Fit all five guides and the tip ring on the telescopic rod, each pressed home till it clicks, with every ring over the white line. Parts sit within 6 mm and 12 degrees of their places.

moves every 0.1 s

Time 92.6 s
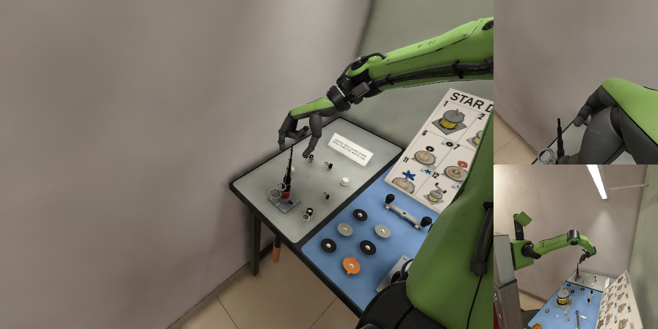C545 R529599359475587456413500549028t515517624i515577626m506543574r490540566e579522308 E473544

R499522495e506532500
R500523496e506533500
R500524496e506533500
R500523496e506533500
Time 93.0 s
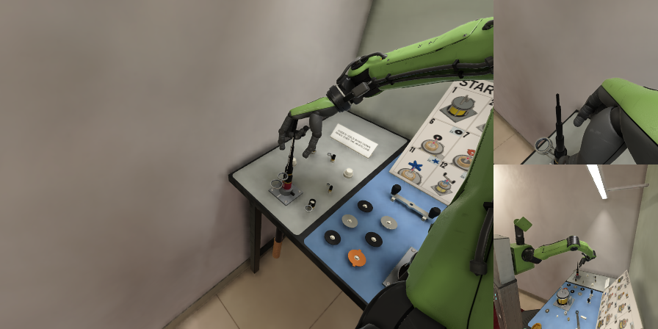C545 R529600359475587456413500549028t515517624i515577626m506543574r490540566e580522308 E473544

R500522495e506532500
R500521496e506532500
R500518496e506531500
R500513496e506526499
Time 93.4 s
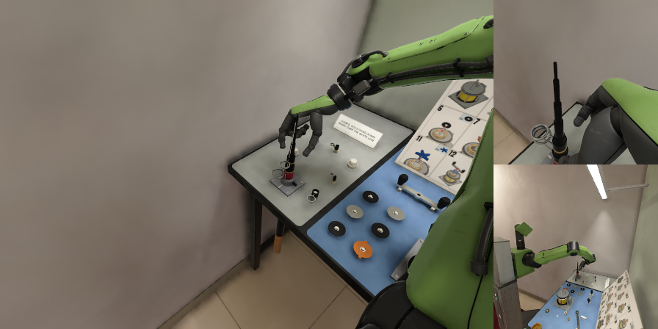C545 R529599359475586456413500549028t515517624i515577626m506543574r490540566e580523308 E473544

R500507495e506519500
hold
hold
R499502492500498500500
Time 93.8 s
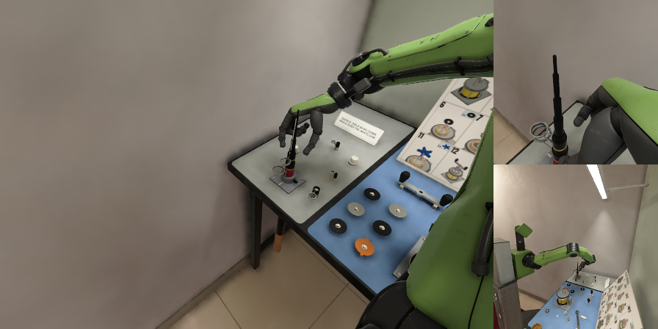C545 R529598359475586456413500549028t515517624i515577626m506543574r490540566e580522308 E473544

R498505490500497500500
R496505489500497500500
R496505489500497500500
R496504489500497500500
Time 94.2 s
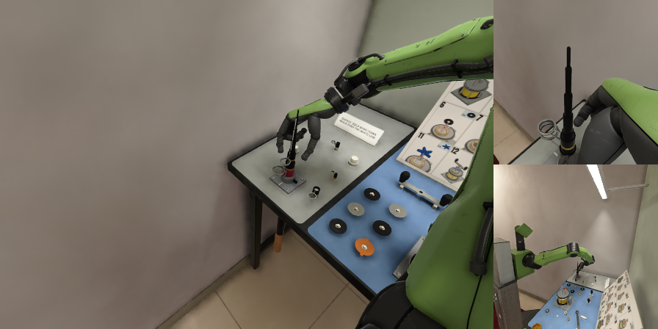C545 R528600356477586455411500545028t515517624i515577626m506543574r490540566e579523308 E473544

R497504490500497500500
R498502492
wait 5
R500500497
hold
